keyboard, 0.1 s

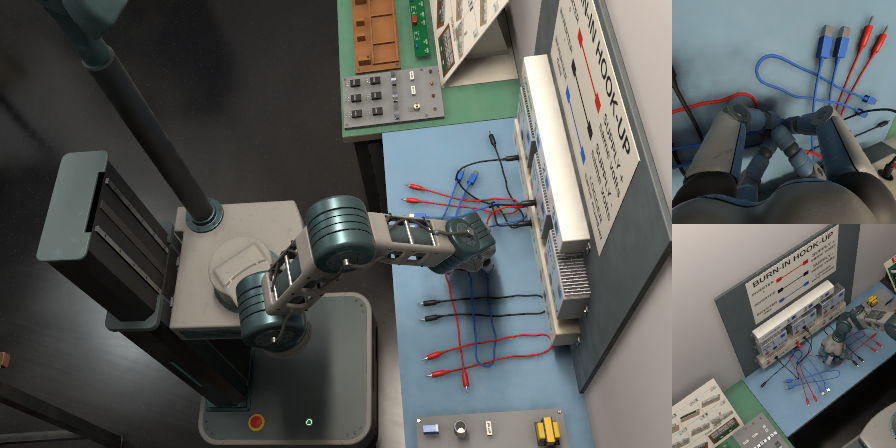R 71 1336 652, 2 93 36, 73 -26 63, 0, tips 0 -20 154, 10 0 151, 0 -8 139, -19 0 154. Base. Camera 1377, -14 87 48, 99 16 0

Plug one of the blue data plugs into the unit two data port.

> r3 middle 0 -1 0
